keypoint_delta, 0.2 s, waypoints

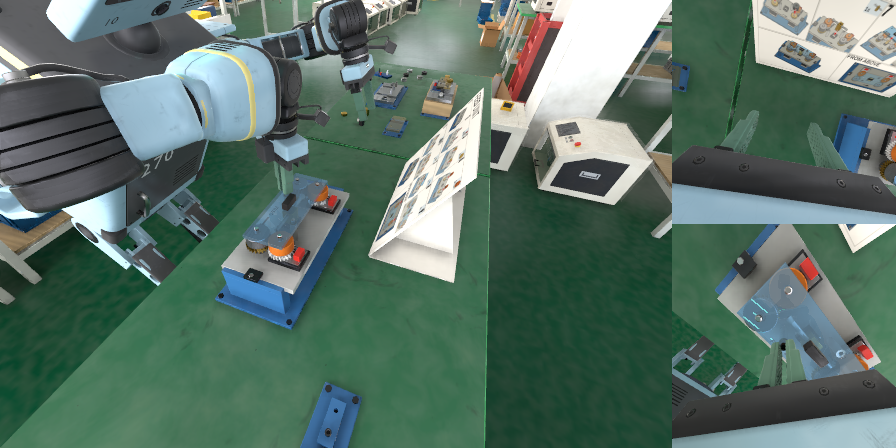R -97 379 507, -1 100 0, 65 0 -76, 8. L 92 337 795, 29 95 -11, -35 0 -94, 68. Base. Camera 533, 2 69 72, 100 -2 0

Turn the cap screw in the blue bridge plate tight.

R501500500514500500487500503 L500500500 B500500500
